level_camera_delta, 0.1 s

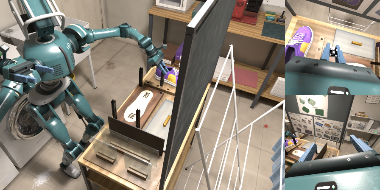R -371 535 666, 98 8 -19, -15 -34 -93, 110. L 156 806 1058, 59 75 -30, -45 0 -89, 18. Base. Camera 1028, 2 69 73, 100 -2 0

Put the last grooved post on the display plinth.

R500500500 L500503500500500500483 B500500500
